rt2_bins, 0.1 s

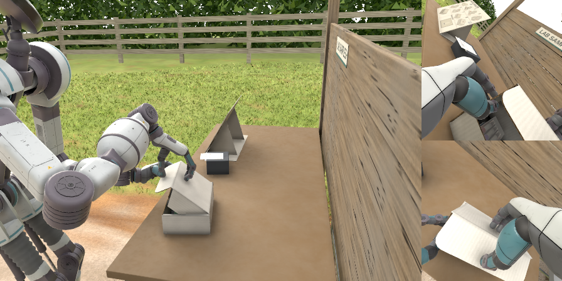R 597 -9 180, -8 0 -100, 100 -2 -8, 70, tips 21 13 153, 30 103 155, 6 104 154. L 598 110 112, 89 -42 -15, -43 -90 0, 5, tips 23 -45 152, 31 -70 155, 6 -70 153. Base. Camera 798 -1221 758, -5 94 -34, 100 4 -3

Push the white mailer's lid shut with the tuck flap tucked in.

0 128 128 126 128 121 128 105 128 128 128 128 128 128 128 128 128 119 129 128 129 128 127 221 128 132 128 128 123 128 128 125 128 128 128 128
